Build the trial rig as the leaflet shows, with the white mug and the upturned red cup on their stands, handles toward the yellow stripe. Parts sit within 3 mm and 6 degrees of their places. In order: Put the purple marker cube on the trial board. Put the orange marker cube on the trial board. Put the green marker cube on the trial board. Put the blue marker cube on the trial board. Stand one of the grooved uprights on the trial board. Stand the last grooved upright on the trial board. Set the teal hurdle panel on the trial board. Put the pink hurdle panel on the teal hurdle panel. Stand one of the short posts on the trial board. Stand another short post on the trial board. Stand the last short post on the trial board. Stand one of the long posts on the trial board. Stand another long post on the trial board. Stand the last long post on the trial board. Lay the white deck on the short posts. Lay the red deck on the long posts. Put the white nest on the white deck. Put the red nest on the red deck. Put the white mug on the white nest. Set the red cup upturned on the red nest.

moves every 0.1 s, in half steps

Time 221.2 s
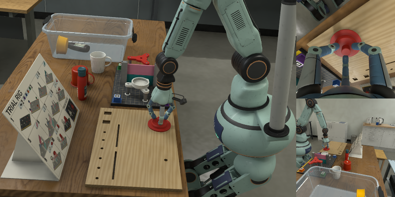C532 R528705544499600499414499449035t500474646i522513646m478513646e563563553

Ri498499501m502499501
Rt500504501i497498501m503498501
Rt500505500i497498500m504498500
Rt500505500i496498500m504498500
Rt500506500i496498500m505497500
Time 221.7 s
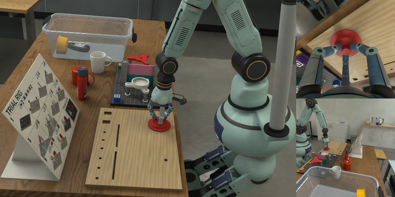C532 R528705544499600499414499449025t500481647i518511646m482510647e563563553

Rt500505500i496498500
Rt500505500i496498500m504497500
Rt500503499i498498499m502498499
Rt500507496i492495495m509495495
Rt500512494i486491492m515492492
R500496500t500514493i483490490m517490490
R500484500m516491491
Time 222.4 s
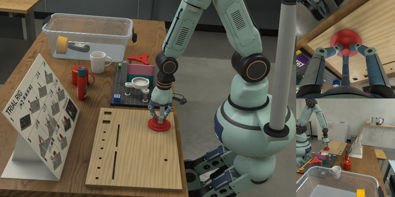C532 R528704545499600499414499449018t500484646i516509646m485509646e563563553

R501466503
R498448511
R493438531
R486436560
R482440583
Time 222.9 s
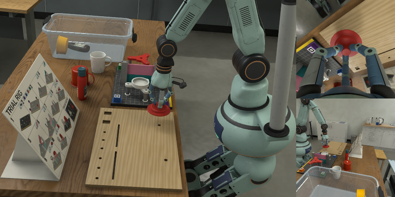C532 R526689554499600499414499449018t500484646i516509646m485509646e575557557

R479452595
R475462605
R477470606
R477472606
R478474608
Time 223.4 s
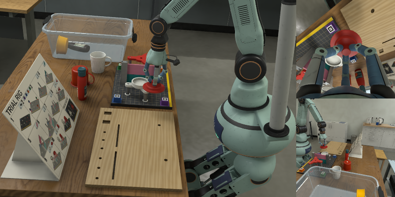C532 R520679582499600499414499449018t500484646i516509646m485509646e579555563

R476474610
R476476607
R476476607
R476474610
R478474608
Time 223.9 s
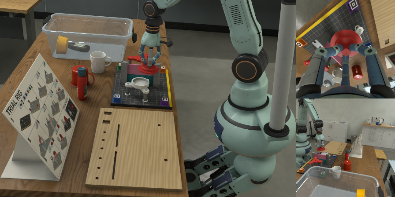C532 R514672611500600499414499449018t500484646i516509646m485509646e573558572

R478474608
R477476606
R476478607
R476484607
R477498606
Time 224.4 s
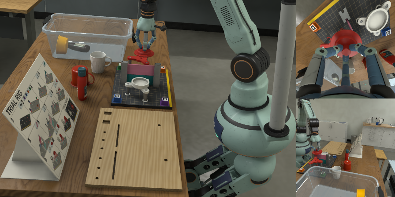C532 R508666640500600499414500449018t500484646i516509646m485509646e566566585

R482516590
R487534563
R492540535
R496532514
R499520502
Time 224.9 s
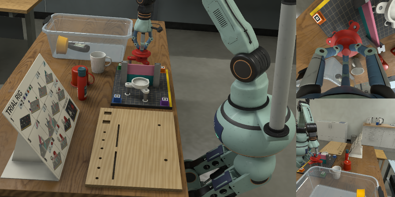C532 R506674653500600500414500449018t500484646i516509646m485509646e560574596

R501512498
hold
hold
hold
R500508500
R501516503
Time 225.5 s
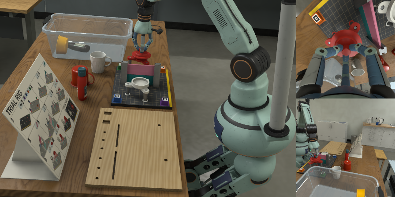C532 R506676652500600500414500449018t500484646i516509646m485509646e559575597

R501516503
R502510501
R500508500
R500510500
R498510499502500501500i485491492m517492491
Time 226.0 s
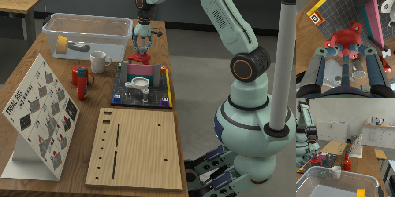C532 R506680653500600500414500449018t500484646i516509646m485509646e558576598

R501506498
R501504498
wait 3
Rt500506497i492495496m509495496
Rt500501500i499500500m501500500
Rt500498500i502501500m498501500
Rt500496500i504502500m497502500
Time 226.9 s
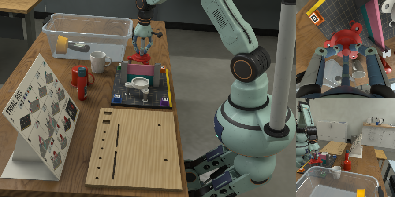C532 R506680653499600501414500449021t500483647i517510646m484510647e558576597

Rt500488500i509505500m491505500
Rt500479499i520511500m479512499
R500500500t500461498i527516500m465520497
Rt500456497i531518500m459523495
Rt500476499i520512499m476513498
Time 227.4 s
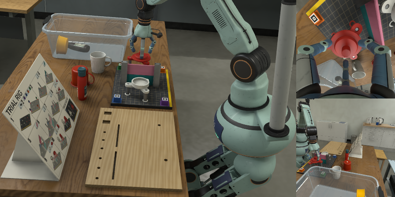C532 R506680653499600501414500449089t500446646i543525647m453527645e558576597

Rt500494501i509505500m494503501
Rt500505502i501500500m505497503
hold
hold
hold
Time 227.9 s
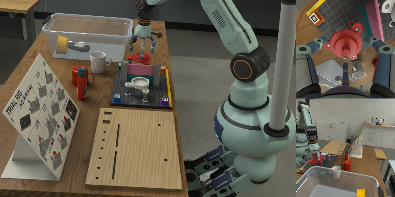C532 R506680653499600501414500449103t500441647i552530647m448530647e558576597

hold
hold
R500490500
R500472500
R487460494500498500500
R462454481500496500500
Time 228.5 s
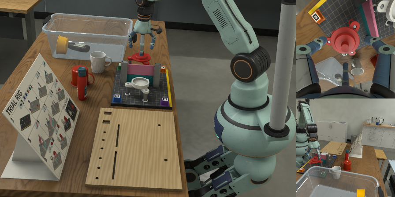C532 R504674652499600501414500449103t500441647i551530647m449529647e559575596

R436466470501492498500
R420488462499488497500
R410510459498486499500
R409518458499484502500
R410522459499484502500
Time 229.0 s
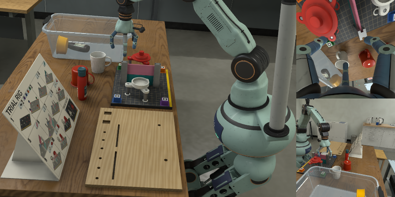C532 R481673641500600500421501438103t500441647i551530647m449529647e550582594

R410526459499484502500
R412530460499484502500
R418532461499486502500
R431530467499488502500
R451528477
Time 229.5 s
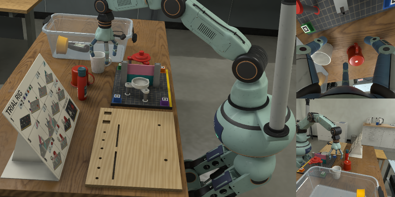C532 R460681631500600500430500429103t500441647i551530647m449529647e536599593

R471524487
R485516493499498502500
R492510497
R497508501
hold
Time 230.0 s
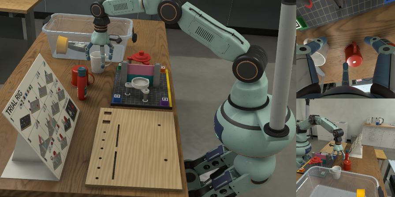C532 R457684630500600499430499428103t500441647i551530647m449529647e533605593

R500502500
hold
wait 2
B500498500
B501493500
B503486500
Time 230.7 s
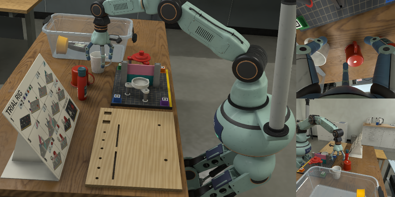C532 R457684631500600500430499428103t500441647i551530647m449529647e533605594

B505479500
B506474500
B506470500
B507468500
B507466500
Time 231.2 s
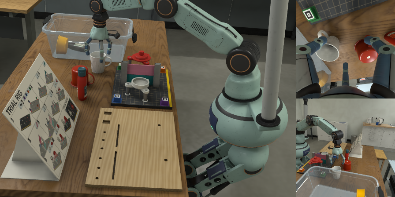C532 R453684647500600499430499428103t500441647i551530647m449529647e530605608

B507467500
B506470500
B505475500
B504481500
B503487500
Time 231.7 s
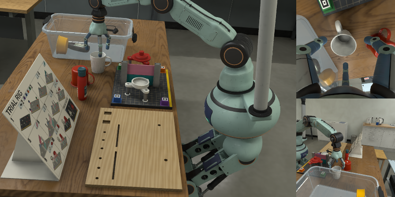C532 R450685661500600499430499428103t500441647i551530647m449529647e527605624

B502493500
hold
hold
hold
hold
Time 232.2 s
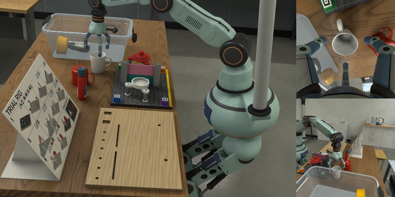C532 R450684662500600499430499428103t500441647i551530647m449529647e526605625

hold
R499520502
R501538503
R502546501
R500542500
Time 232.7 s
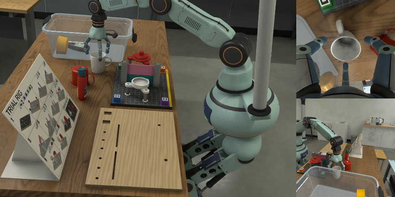C532 R450692662500600499430499428103t500441647i551530647m449529647e525607626

R500530500
R500520500
hold
hold
hold
R500500500t500503500i496498500m504498500
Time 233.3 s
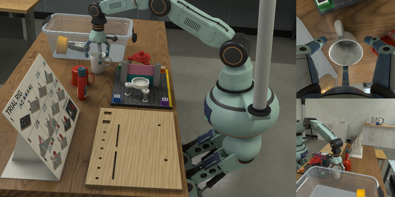C532 R450696662500600499430499428102t500441647i551530647m449529647e524609626

hold
Ri496498500m504498500
Rt500503500i496498500m504498500
Ri496498500m504498500
Rt500503500i496498500m504498500
Rt500503500i496497500m504498500
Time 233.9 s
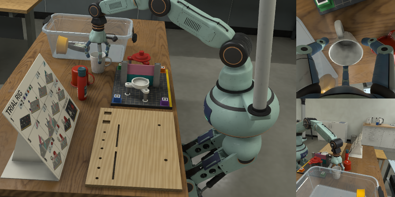C532 R450696662500600499430499428090t500446647i545526647m455526647e524609626

Rt500503500i496497500m504498500
Rt500504500i496497500m504497500
Rt500505500i496498500m504497500
Rt500505500i496498500m504497500
Rt500505500i496498500m504498500
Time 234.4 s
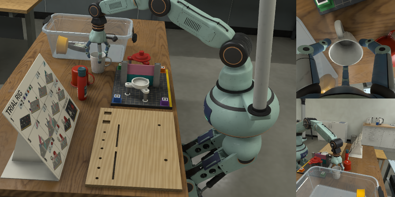C532 R450696662500600499430499428077t500452647i540523647m460523647e524609626

Rt500505500i495498500m505498500
Rt500505500i500500499m500501500
Rt500502499i496498499m504498499
Rt500508498i488493497m512493497
Rt500514497i479488495m521487494
Rt500517497i477487494m523487494
R500490500m522488494
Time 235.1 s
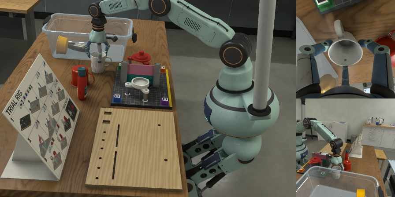C532 R450696662500600499430499428071t500456646i537521646m463521646e524609626

R500472500
R501446498
R506422494
R512408489
R519404481
